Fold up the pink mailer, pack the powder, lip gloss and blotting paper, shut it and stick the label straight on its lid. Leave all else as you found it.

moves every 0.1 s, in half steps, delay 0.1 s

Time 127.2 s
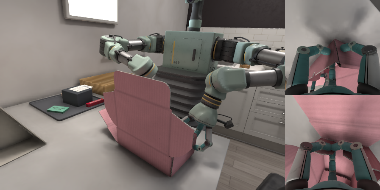C521 R491588389478594474590530531001t500491631i505501631m490505633e461517459 L545589372468594494538507408030t500531634i513493630m480488630e633519371

R509516508 L485482497519512511500i502499500m498499500
hold
L493490501506506505500i501499499
R504506505
Lt500495498
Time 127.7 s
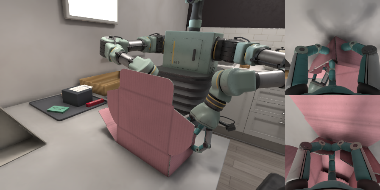C521 R492589390478594473590530531001t500491631i505501631m489504633e461518459 L544587371463593505532518407036t500533636i516491631m478486630e635519371

Lt500494496i499500499
Lt500494495
R504508505 L494496505500498500500t500494495i497501499m500501499
R504510505 L492496503500492500500m501502499
R504512505 L491498502500488500500i496503499
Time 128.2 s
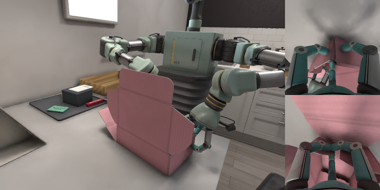C521 R492590390478594473590530530001t500491631i505501631m489504633e461518459 L544587371463593505533519407035t500532633i516491630m478486630e635519371

L491498502498484501500
L488496501498484501500t500493497i509495503m497500504e488498497
L488496501498484501500i512493503e488498497
L488496501500484500500t500498499i499500500m500500501e489494496
L490498500500484500500t500498500i490505497m506503497e488502497
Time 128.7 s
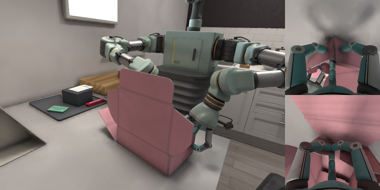C521 R492590390478594473590530530001t500490631i505500631m489504633e461518459 L543587370462592501543519412041t500530632i523487632m475486633e634519371

L490498500500482500500t500494498i484509493m512506492e488504497
L492496499498482501500t500487495i481510489m516509489
L492496499498486501500t500488495i485507491m510507494
Lt500490495i489505493m501503500
Lt500493497i494503497m494498506
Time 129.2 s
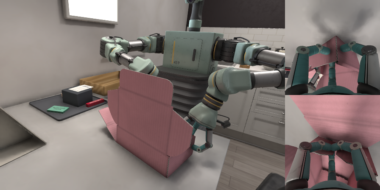C521 R492590390478594473590530530001t500490631i505500631m489503633e461518459 L542587370462593496554518418023t500529633i513493630m489492625e633520371

Lt500496498i498501500m491497507
Lt500498499i500500501m492497505
Lt500499499i501500501m496498501
Lt500499499i502499502m498498500
hold
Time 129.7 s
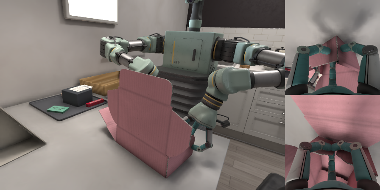C521 R492590390478594473590530530001t500490631i505500631m489503633e461518459 L542587370462592496554519418030t500530633i514494631m480489631e633520371

hold
Lt500496498i498500499m501501499
Li497501498
L497498502500502497500t500493497i495503496m504503498
L498498501498506491500t500489495i490506493m509506495
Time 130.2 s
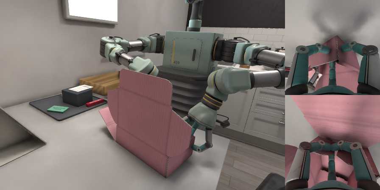C521 R492590390478594473590530530001t500490631i505500631m489503633e461518459 L542587370462592496554519418032t500531632i516493632m480488631e633520371

L502500499499512486500t500485493i484509488m514509491
L504502499499514483500t500483491i481511485m514509490
L504502499500516480500t500483491i482510486m510507494
L502502499500516480500t500483492i483511488m506506498
L502502499501514482500t500487495i488510492m503503502
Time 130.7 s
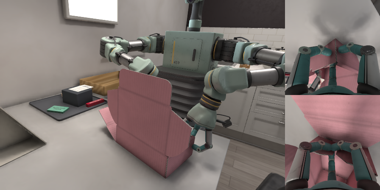C521 R492590390478594473590530530002t500490631i505500631m489503633e461518459 L544588369472596499549513414015t500525630i509495629m490495625e630518370

Lt500491497i493509496m498500504
Lt500495498i497507498m496497504
Lt500498498i500505499m494496503
Lt500500499i500501500m494497502
Lt500501500i500498501
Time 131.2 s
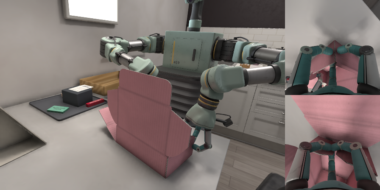C521 R492590390478594473590530530002t500490631i505500631m489503633e462518459 L544588369478598500546510412016t500522630i510498630m485492631e626516369

Lt500501502i501496502
Lt500502502
L498498501m499499500
Li498499499
hold
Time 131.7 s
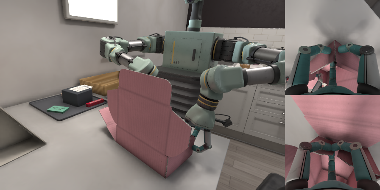C521 R492590390478594473590530530001t500490631i505500631m489503633e462518459 L544588369478598500546510412023t500524632i512495632m482490631e626516369

Lt500496500i506494500m500499501
Li507493500
Li507493500m500500502
L500498503497502500500t500496499i495502498m503502499
L501500502492508499500t500492496i486508494m509506494
